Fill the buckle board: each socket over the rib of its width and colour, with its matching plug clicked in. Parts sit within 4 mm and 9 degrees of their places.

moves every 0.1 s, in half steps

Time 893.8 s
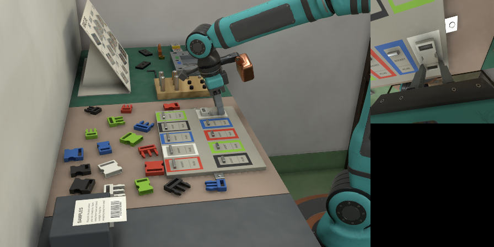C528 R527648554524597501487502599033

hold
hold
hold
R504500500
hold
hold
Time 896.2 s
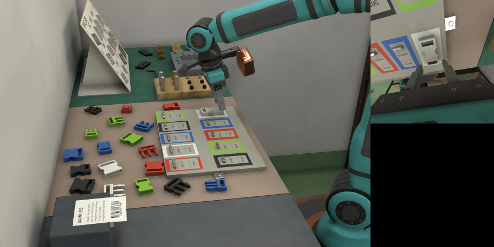C528 R526643553523597502483502599048

R448480464499458506500
R417492446499442508500
R391496430498432510500
R374498420496428509500
R365498414493426510500
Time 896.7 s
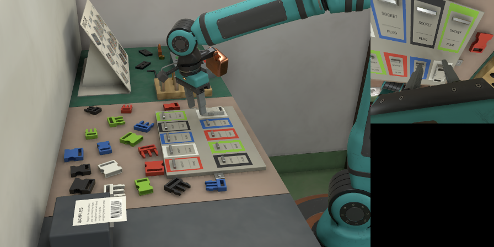C528 R505641540515598509440501580048

R362498412493424510500
R362496412491424509500
R362496412491424509500
R362498412490424509500
R362498412489424506500
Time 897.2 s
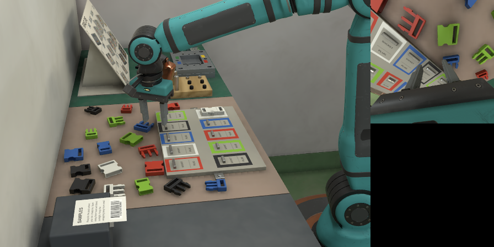C528 R474641520504600509406501533048

R364498411489424506500
R369498416489426504500
R379498422489426504500
R401500436490436502500
R428506455491450500500
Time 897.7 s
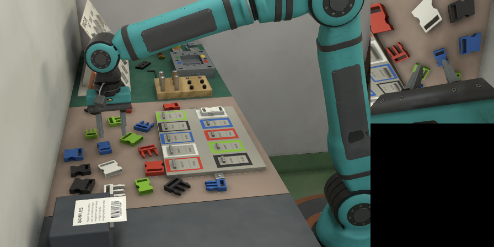C528 R448641503500600502402501479048

R458514472493468501500
R479520488
R493518497497494501500
R500508500
hold
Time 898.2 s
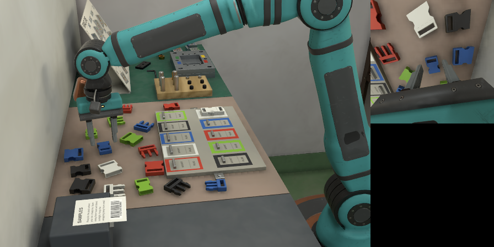C528 R444645500500600500405500469048

hold
R503502499
R503510497
R503522497502500501500
R506530496
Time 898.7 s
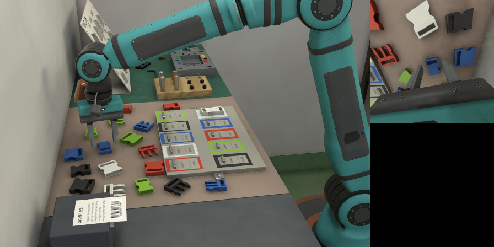C528 R444648500500600500405500469048

R503530497
R503522499
R503512499
R503504499500500500475
hold
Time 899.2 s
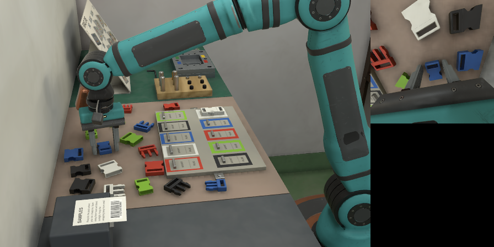C528 R444652500500600500405500469038

hold
hold
hold
R503486499
R503470499
R508444501499506502500
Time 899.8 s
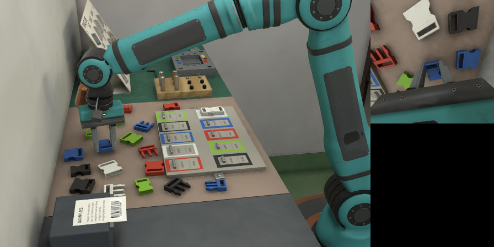C528 R444649500500600500405500469033

R516428507499514502500
R540434518499534502500
R568456530500554500500
R599480544501572498500
R622490556501582498500
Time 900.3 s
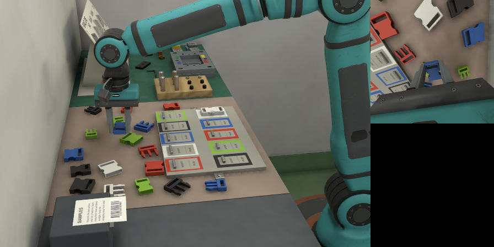C528 R457639506499600500400499504033

R638496564500586500500
R645498567500588500500
R648498566500590500500
R648498566501590498500
R647498568501590498500
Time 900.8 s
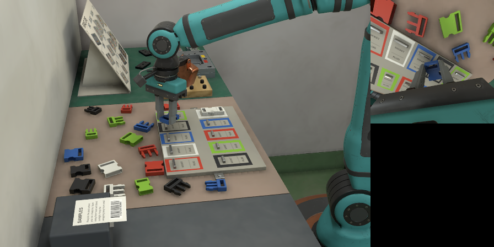C528 R489639521499600500426499567033

R644500566501588498500
R633500561501586498500
R619504553501582498500
R590514540501566498500
R560526527501548498500
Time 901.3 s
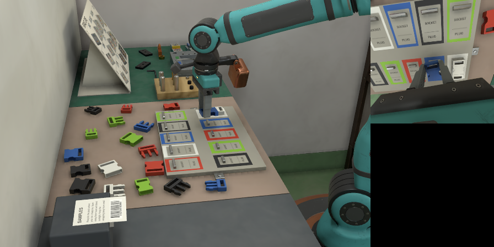C528 R514641533499600500478499597033

R530530516501528498500
R514526508
R505514502
R503506499
hold
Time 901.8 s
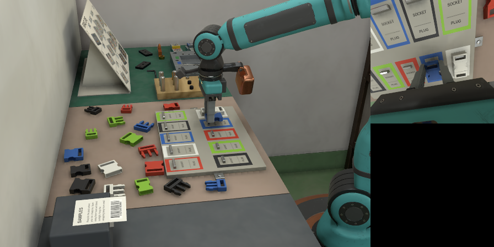C528 R517645535500600501486499599033

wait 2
R500502500
R500506500497500501500
R500512500
R500514500
R500512500
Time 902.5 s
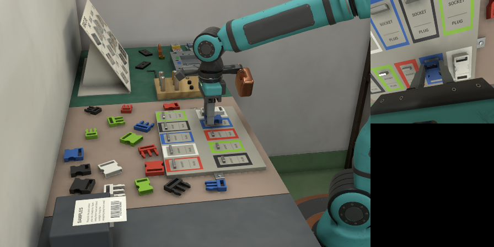C528 R516647535499600499486501599033

R502508501
hold
hold
hold
R501498498500500500510
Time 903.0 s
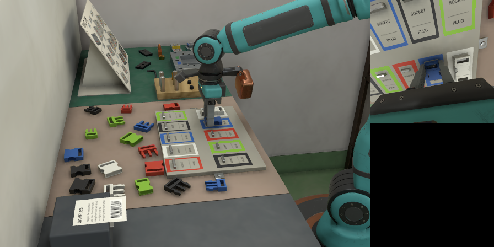C528 R516649535499600499486500599033

hold
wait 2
R502496501
R502486501
R503472499500498500500
R502460495500494500500
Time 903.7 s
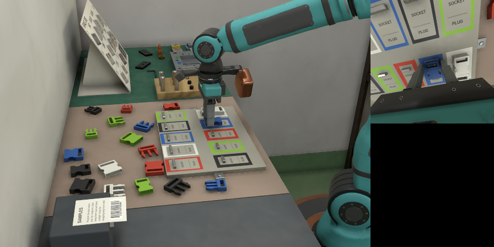C528 R516647535500600499486501599043

R502456490500484500494
R503468477500466500500
R504482462500444500500
R504494443502426501500
R504498427500412500500
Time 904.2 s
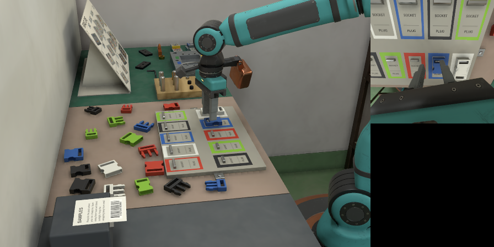C528 R517641529500600500457500590037

R506498417499408502500
R508498414499406502500
R508498414499406502500
R506498413500406500500
R504498412500406500500
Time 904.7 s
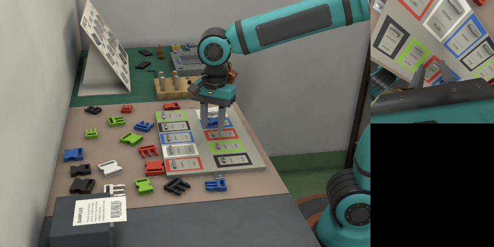C528 R518641510500600500408500539037

R504498412499406502500
R506498413497406501500
R506498413497406501500
R506498413500406500500
R506496413500406500500
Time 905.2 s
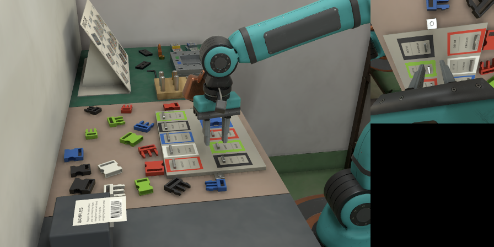C528 R519641491500600500406500467037

R506496413499406502500
R506498413497406501500
R506498413497406501500
R505498415498406499500
R503496418498408499500
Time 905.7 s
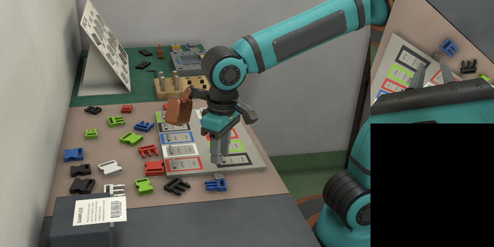C528 R520641471500600500452500412037

R504498427498412499500
R503502444497426501500
R502510461497444501500
R503516479497468501500
R502522490500484500500
